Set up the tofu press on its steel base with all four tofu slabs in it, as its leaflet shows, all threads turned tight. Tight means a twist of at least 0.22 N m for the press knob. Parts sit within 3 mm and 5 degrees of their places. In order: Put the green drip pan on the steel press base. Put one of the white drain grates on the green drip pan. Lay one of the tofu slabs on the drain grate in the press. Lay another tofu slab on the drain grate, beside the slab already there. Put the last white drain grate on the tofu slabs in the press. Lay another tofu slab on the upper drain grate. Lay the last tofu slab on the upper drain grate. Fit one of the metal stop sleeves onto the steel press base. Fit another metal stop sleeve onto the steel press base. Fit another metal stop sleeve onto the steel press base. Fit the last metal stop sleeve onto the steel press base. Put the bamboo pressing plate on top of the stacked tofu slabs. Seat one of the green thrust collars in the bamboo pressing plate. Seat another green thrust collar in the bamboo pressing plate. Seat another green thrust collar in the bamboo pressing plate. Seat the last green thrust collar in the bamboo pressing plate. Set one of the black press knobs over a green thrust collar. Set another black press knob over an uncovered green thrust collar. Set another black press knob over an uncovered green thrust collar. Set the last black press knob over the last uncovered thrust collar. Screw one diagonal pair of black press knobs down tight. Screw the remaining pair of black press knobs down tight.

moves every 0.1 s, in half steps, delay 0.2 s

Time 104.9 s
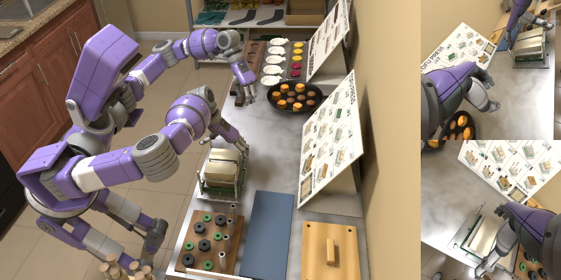C540 R491700481475597505594526480096t515472614i521621614m504622616r487623612e453641412 L513692539500600499447501585042t515482625i523424625m506425626r490460566e439666590

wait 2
Rt500501501i500500501m500499500
Rt500504503i498496504m499483503r500492503
Rt502508506i496491507m500446495r500459505
Rt501512507i496487507m501431473r501425480
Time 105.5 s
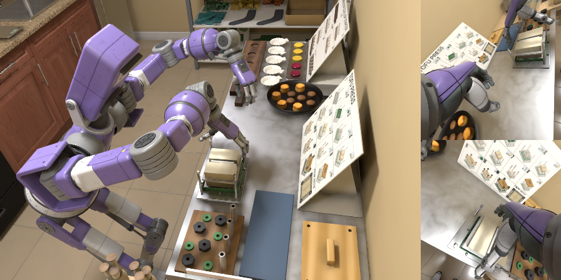C540 R491699481474597505594526480096t515473615i520620616m504617617r488621613e453641412 L513692539500600499447501585042t515482625i523424625m506425626r490460566e439666590

Rt501512506i497488506m502446460r502432455
Rt501508504r501465455
Rt499504502r501492477
Rm501498493r501499493
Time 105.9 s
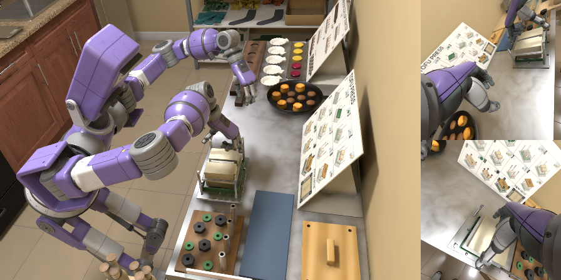C540 R491699481474597505594526480075t516486622i516607623m506545582r489541576e453641412 L513692539500600499447501585042t515482625i523424625m506425626r490460566e439666590

Rr501499495
R500496494t499505501i499495501
R500490483501500498500t500511502i500489502m500500499
R502486468500500496500t500515501i500486501r500500499
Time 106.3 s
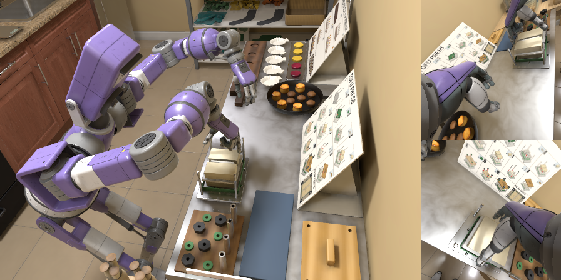C540 R491698480474597504594526480070t515489623i515604624m507544575r490540567e453641412 L513692539500600499447501585042t515482625i523424625m506425626r490460566e439666590

R505486455498500493500t500513500i500487500
R506488446498500493500t500510500i500489500
R507490438498500493500t500511500i500488500
R506490434498500493500t500513500i500487500
